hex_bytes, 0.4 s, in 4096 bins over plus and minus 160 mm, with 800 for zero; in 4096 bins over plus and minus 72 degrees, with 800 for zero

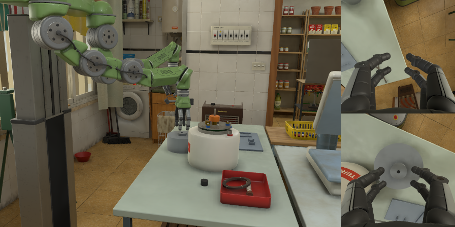R 61 382 1479, -1 100 0, -17 0 98, 58, tips 18 -37 147, 18 37 146, -18 37 146, -18 -37 147. L 15 272 1810, 0 100 0, -84 0 54, 33, tips 18 24 147, 18 -25 147, -18 -24 147, -18 24 146. Base. Camera 503, 0 21 98, 100 -1 0

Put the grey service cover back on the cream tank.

7F380496D80B7F7801899800800800800800800800800800800800800800800800800800800BC0800800800800800800800800800800800800800800800
